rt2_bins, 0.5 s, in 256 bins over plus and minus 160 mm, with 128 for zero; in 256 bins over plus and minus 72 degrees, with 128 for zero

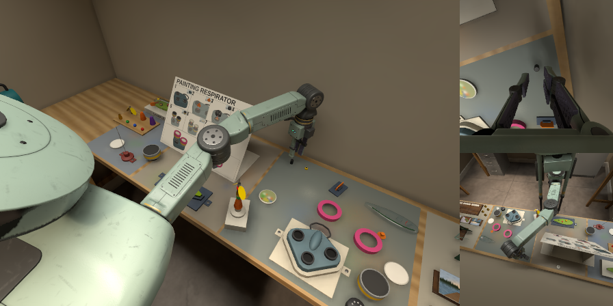R 847 -288 913, -1 0 -100, 86 -50 -1, 27. Base. Camera 77 -315 1568, 68 27 -68, 38 -93 1

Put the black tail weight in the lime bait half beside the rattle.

0 128 127 122 128 128 128 197 128 128 128
